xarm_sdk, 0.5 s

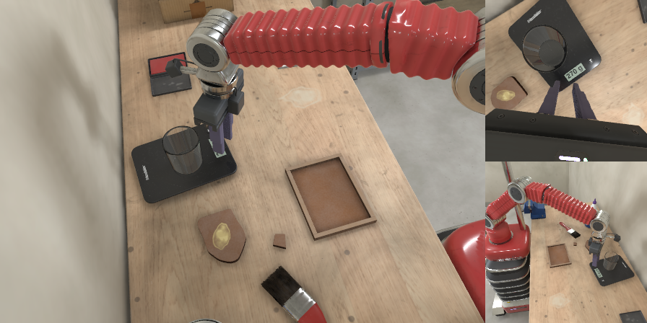R 428 605 940, 5 7 -100, 82 -57 0, 31. Camera -129 623 1627, 58 -6 -81, -20 -98 -7
arm.set_servo_cartesian([427.9, 604.7, 940.5, 180.0, -4.7, 55.1])
arm.set_gripper_position(206)

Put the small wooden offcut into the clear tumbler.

arm.set_servo_cartesian([312.9, 567.4, 939.9, 180.2, -2.1, 58.5])
arm.set_gripper_position(298)
